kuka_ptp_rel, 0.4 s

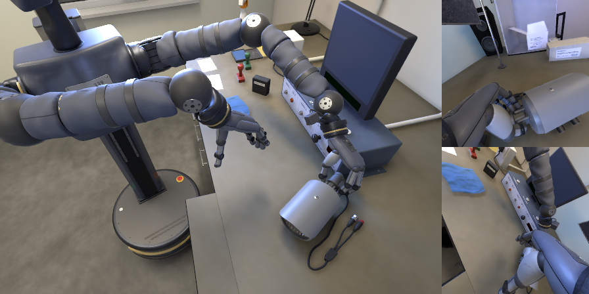R joints 109 -16 -95 48 -60 64 142, 521 244 176, 18 -8 -98, -12 99 -11, 96, tips 15 -12 123, 21 106 124, 4 106 125, -13 107 122, -28 104 102. L joints -66 123 39 66 155 -23 -15, 686 440 57, 20 -41 -89, -98 -16 -15, 32, tips 16 -16 125, 21 -63 127, 4 -63 126, -13 -58 122, -28 -61 109. Torso joints 650. Camera 831 40 607, -59 31 -74, 52 85 -6

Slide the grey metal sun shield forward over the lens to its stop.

R: PTP_REL {A1 -0.39, A2 -0.90, A3 -0.22, A4 -0.77, A5 -0.16, A6 -0.36, A7 0.01}
L: PTP_REL {A1 6.41, A2 -4.29, A3 -4.32, A4 10.08, A5 -4.24, A6 2.29, A7 1.55}
L: GRIP(15.6)
L: SET_thumb({thumb_x 0.2, thumb_y -2.7, thumb_z -0.3})
L: SET_index({index_x 0.0, index_y -1.2, index_z -0.6})
L: SET_middle({middle_x -0.1, middle_y 2.0, middle_z 0.0})
L: SET_ring({ring_x -0.3, ring_y 1.9, ring_z -0.2})
L: SET_little({little_x -0.3, little_y 4.2, little_z 0.1})
